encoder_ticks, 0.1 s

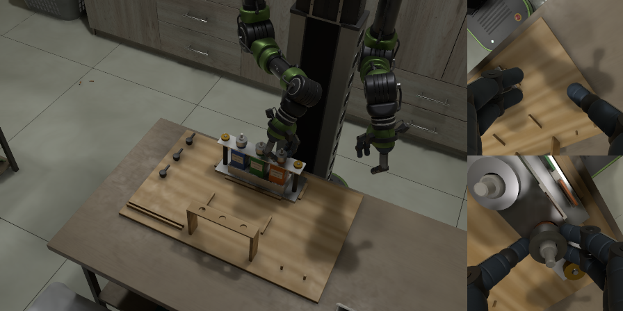R joints -48 7 95 -36 -94 -105, 412 67 168, -6 3 -100, -85 53 7, 26, tips 0 -21 145, 12 22 146, -12 22 146. L joints 14 -9 128 -17 -92 -151, 395 321 253, -10 -10 -99, 67 73 -14, 43, tips 0 31 145, 12 -29 146, -12 -30 146. Torso joints 785. Base. Camera 1427 415 1298, -61 -31 -73, -46 89 1
1502,2128,3132,1644,976,848,26,0,-21,145,12,22,146,-12,22,146,2204,1947,3505,1854,1005,329,43,0,31,145,12,-29,146,-12,-30,146,785,0,0,2048

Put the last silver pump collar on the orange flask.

1508,2178,3064,1639,781,1148,11,0,-9,141,12,11,143,-12,11,143,2204,1947,3505,1854,1005,328,43,0,31,145,12,-29,146,-12,-30,146,785,0,0,2048
